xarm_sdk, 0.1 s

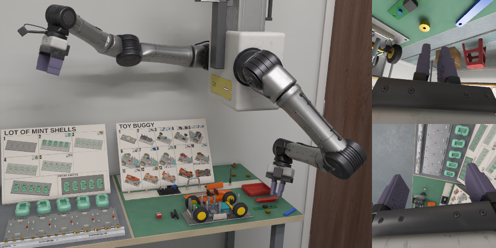R 703 20 1334, 29 11 -95, 34 -94 0, 94. L -97 151 863, 31 29 -91, -69 72 -1, 15. Base. Camera 659 1392 1496, -29 -92 -25, -96 29 2
right.set_servo_cartesian([703.3, 20.1, 1333.6, -179.9, -17.9, 20.1])
right.set_gripper_position(850)
left.set_servo_cartesian([-97.3, 151.3, 863.5, -179.7, 25.2, -136.1])
left.set_gripper_position(139)
base.move(0.0, 0.0, 0.0)

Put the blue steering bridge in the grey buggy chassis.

right.set_servo_cartesian([703.4, 20.1, 1333.6, -179.9, -17.9, 20.1])
left.set_servo_cartesian([-139.8, 160.1, 848.9, -179.6, 31.2, -147.1])
